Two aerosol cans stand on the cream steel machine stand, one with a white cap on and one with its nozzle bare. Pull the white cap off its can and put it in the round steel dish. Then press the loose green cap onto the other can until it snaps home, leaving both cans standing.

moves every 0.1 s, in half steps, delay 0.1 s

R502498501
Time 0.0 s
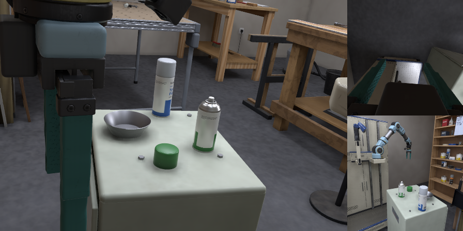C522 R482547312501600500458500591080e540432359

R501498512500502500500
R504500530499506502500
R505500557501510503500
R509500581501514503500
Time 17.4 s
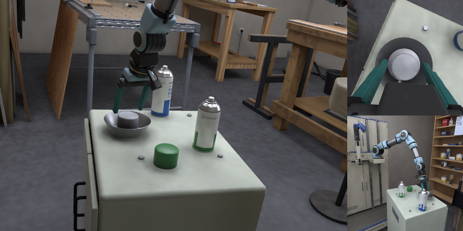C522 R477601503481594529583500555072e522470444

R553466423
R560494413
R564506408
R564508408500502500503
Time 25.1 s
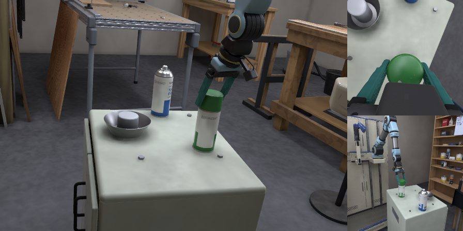C522 R535586490481594529585501553064e560438452

R500486500
hold
hold
hold
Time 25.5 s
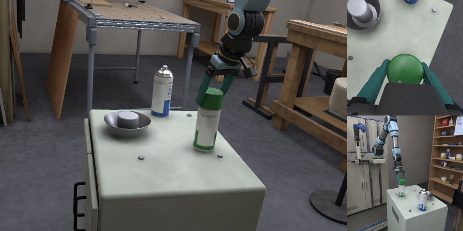C522 R534584490482594529584500553064e560437450

R501502498
R501508498
hold
R502500501500500500515
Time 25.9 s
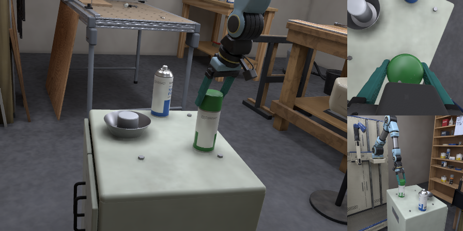C522 R534585490482594529584500553064e559438451

hold
hold
hold
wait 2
R500482500
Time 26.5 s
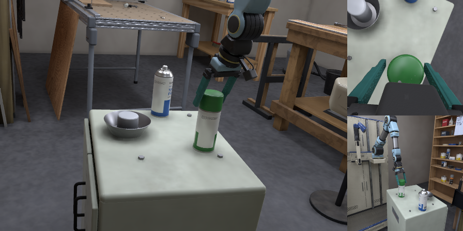C522 R535586490482594529585500553079e559438451

R501462498
R503438493
R508420486
R515414476
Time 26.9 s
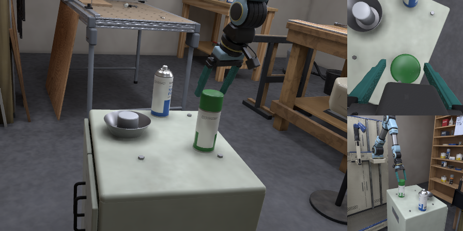C522 R535576489482594529584500554079e562432446

R521420468
R520440470
R514460478
R507480490
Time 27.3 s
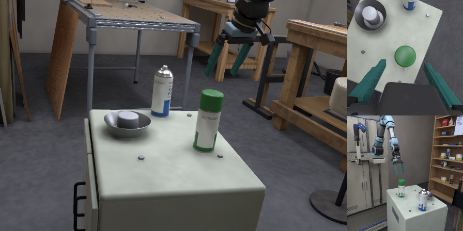C522 R539561483482594529584500553079e571421431

hold
hold
hold
hold
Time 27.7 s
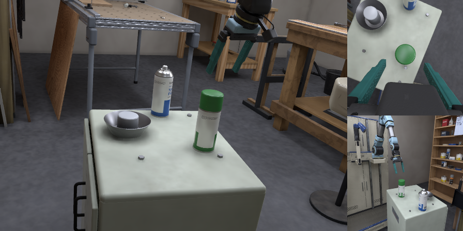C522 R539559483482594529584500554079e573419428

hold
hold
hold
hold
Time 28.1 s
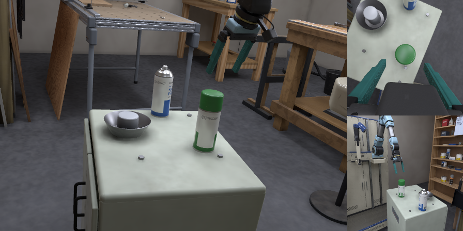C522 R539559483482594529584500554079e573419428

hold
hold
hold
hold
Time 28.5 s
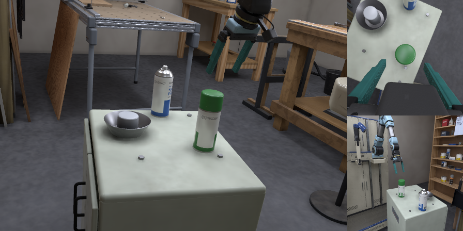C522 R539559483482594529584500554079e573419428

done
